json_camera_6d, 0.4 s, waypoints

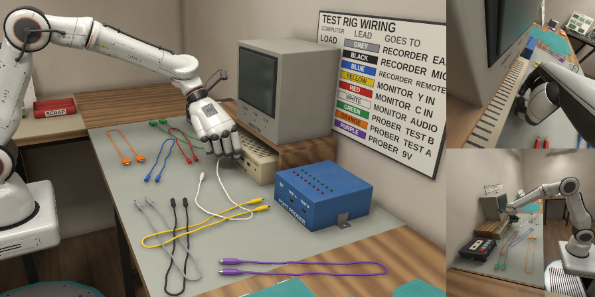R 25 26 1150, 25 82 51, 42 38 -82, 0, tips 23 55 154, 26 79 157, 9 65 89, -15 61 79, -31 59 72. Base. Camera 519, 0 -92 -40
{"arm": {"position": [0.025, 0.026, 1.150], "rotation": [0.869, -0.423, 0.254, 0.425, 0.377, -0.823], "gripper": 0.000, "thumb": [0.023, 0.055, 0.154], "index": [0.026, 0.079, 0.157], "middle": [0.009, 0.065, 0.089], "ring": [-0.015, 0.061, 0.079], "little": [-0.031, 0.059, 0.072]}, "base": [0.000, 0.000, 0.000]}

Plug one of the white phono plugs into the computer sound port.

{"arm": {"position": [0.032, 0.023, 1.152], "rotation": [0.866, -0.429, 0.258, 0.430, 0.374, -0.822], "gripper": 0.000, "thumb": [0.028, 0.081, 0.138], "index": [0.032, 0.053, 0.139], "middle": [0.009, 0.065, 0.088], "ring": [-0.015, 0.061, 0.079], "little": [-0.031, 0.059, 0.071]}, "base": [0.000, 0.000, 0.000]}
